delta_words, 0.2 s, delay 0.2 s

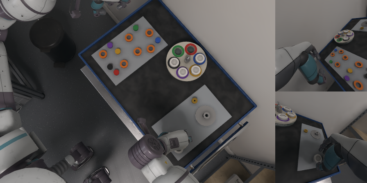R 134 980 -24, 0 100 0, 99 0 13, 46, tips 21 25 153, 34 91 155, 9 91 155. L -100 848 456, 1 100 1, -95 1 -32, 24, tips 24 -27 133, 25 -89 135, 8 -54 93. Base. Camera 1042, 0 99 17, 100 0 0

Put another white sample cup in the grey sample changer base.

R right 1 down 14 away 2 open 1t500500500i500500500m500500500 L right 0 close 1t500500500i500500500m500500500 B500500500
